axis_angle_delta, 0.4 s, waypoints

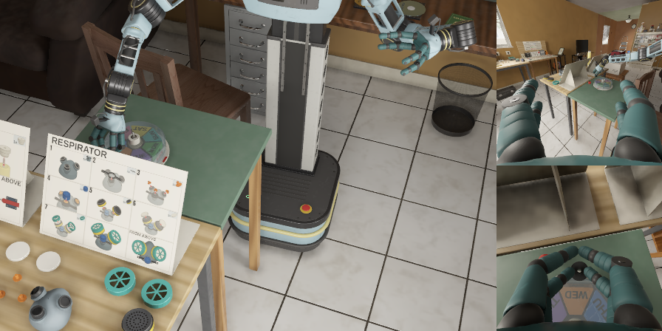R 617 -435 102, 51 -15 -84, -27 -96 1, 0, tips 19 -9 129, 19 7 128, -19 15 130, -19 -15 130. L 290 350 396, 58 -81 -7, -81 -58 -2, 112, tips 19 66 131, 19 -66 131, -19 -66 131, -19 66 131. Base. Camera 1819 371 1451, -67 -20 -71, -28 96 0

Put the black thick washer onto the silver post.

right position: -8.6 3.5 3.5; rotation: 0.02 0.03 1.00 11.7; gripper: 0.1; thumb: 0.0 -0.1 -0.1; index: 0.0 0.0 0.0; middle: 0.0 -0.8 -0.3; ring: 0.0 0.7 -0.3
left position: 0.0 0.0 0.0; rotation: 0.05 -0.53 0.85 0.1
base: 0.0 0.0 0.0
